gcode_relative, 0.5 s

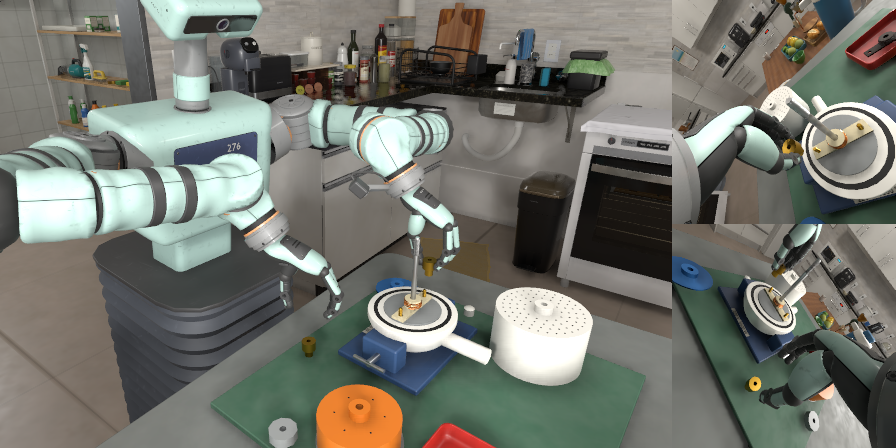R 424 -96 99, 0 1 -100, 93 38 0, 50, tips 13 8 105, 20 70 106, 5 70 105. L 524 74 139, 0 0 -100, -97 -24 0, 13, tips 13 -25 104, 20 -52 105, 5 -50 105. Base. Camera 848 -534 491, -59 70 -40, 76 65 0

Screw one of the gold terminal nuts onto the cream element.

T1 G91 G1 X-0.6 Y-1.1 Z-12.6 A-0.3 B-0.1 C0.0 S50.6
T2 G91 G1 X3.1 Y-14.4 Z-12.1 A0.1 B0.0 C5.6 S0.5
